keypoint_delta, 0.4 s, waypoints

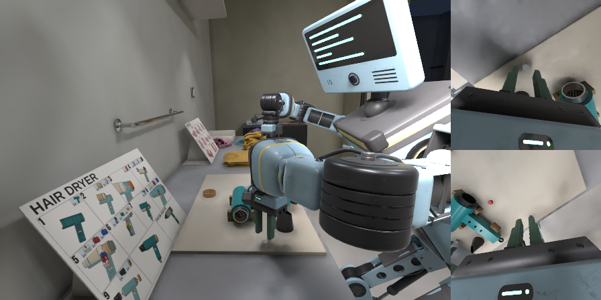R 184 244 944, -1 100 0, 49 1 87, 13. L 89 368 552, -1 100 0, -65 0 76, 31. Base. Camera 424, -1 23 97, 100 5 0

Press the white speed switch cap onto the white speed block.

R534499548499499502505499498 L500500500 B500500500
